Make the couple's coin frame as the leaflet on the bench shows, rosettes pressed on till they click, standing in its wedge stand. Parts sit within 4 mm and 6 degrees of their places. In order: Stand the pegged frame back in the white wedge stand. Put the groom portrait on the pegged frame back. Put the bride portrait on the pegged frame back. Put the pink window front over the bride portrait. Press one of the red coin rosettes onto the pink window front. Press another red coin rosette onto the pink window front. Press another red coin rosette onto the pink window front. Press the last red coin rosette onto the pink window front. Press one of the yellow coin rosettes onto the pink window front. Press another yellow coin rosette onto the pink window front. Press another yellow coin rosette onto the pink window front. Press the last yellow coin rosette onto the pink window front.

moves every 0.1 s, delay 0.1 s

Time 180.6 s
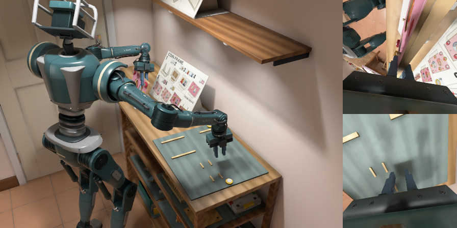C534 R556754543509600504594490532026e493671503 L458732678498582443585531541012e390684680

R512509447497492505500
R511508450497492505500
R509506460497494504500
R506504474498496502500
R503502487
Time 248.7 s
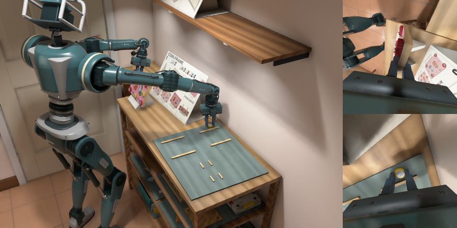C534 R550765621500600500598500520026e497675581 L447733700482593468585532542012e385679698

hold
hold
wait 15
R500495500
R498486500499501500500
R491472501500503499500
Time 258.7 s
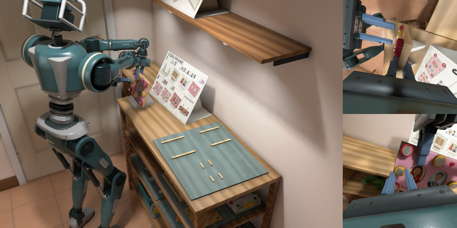C534 R431740707584534542554452430026e442682655 L447734700482593468585531542019e384679698

R474479488e486482507 L500497500500500500532
R474477488e476468511 L500498500
R479481490e477469509
R486488493e484481505
R494494497e493491502 L500500500
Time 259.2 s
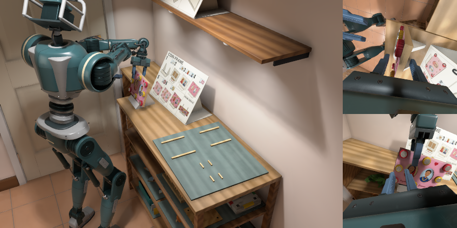C534 R419730701584533542554452431026e434672659 L447733700482593468585531542056e384679699

L501498501
R500500500 L502489504
L504480507
L506471510
L508467512
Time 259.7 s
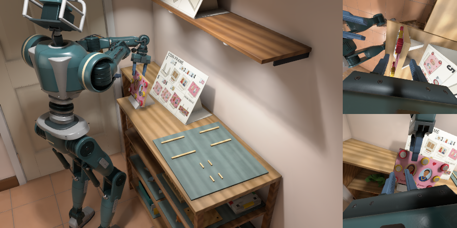C534 R418730701584533542553452430026e432669659 L448727702482593468585531542056e385676698

L506475509
L503485504
L501491502
L500493502
L499496501
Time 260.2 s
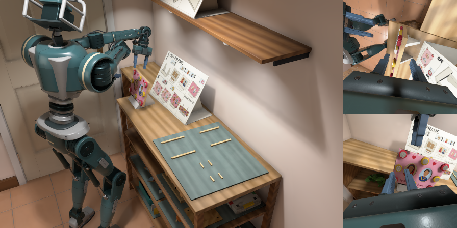C534 R418730701584533542553452430026e432670659 L450717705482593467585531542056e393667688

hold
L500500500
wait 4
R499500500
hold
hold
hold
Le498501503
hold
hold
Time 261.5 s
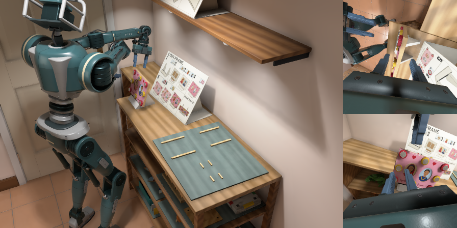C534 R418730701584533542553452430026e432670659 L449716706482593468585532542056e394666687

hold
hold
hold
hold
hold
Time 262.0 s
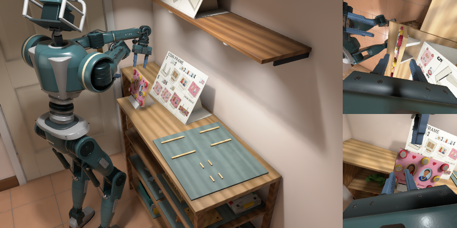C534 R418730701584533542553452430026e432670659 L449716706482593468585532542056e394666688

hold
hold
hold
hold
hold
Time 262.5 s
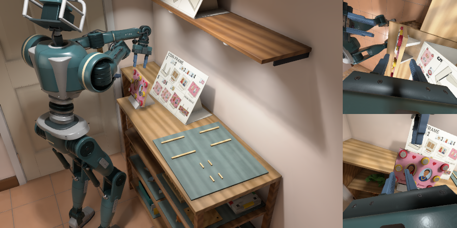C534 R418730701584533542553452430026e432670659 L449716706482593468585532542056e394666688

done
